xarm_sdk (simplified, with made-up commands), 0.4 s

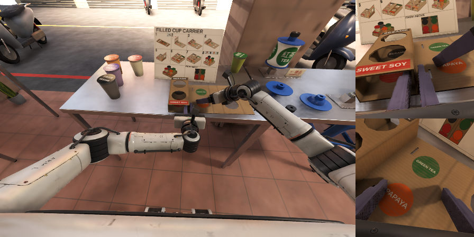R 669 -149 820, 62 38 -69, 52 -86 0, 108. L 598 -42 827, 96 -2 -26, -2 -100 0, 14. Base. Camera 145 3 1264, 64 2 -77, 3 -100 0
right.set_servo_cartesian([669.3, -148.6, 819.7, -179.6, -46.7, 30.8])
right.set_gripper_position(720)
left.set_servo_cartesian([598.3, -41.9, 826.9, -179.7, -74.8, -1.5])
left.set_gripper_position(93)
base.move(0.0, 0.0, 0.0)

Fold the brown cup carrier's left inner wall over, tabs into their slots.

right.set_servo_cartesian([666.0, -149.2, 807.6, -177.0, -44.9, 28.8])
left.set_servo_cartesian([575.2, -41.8, 832.8, -180.9, -74.6, -0.6])
base.move(0.0, -0.1, 0.0)
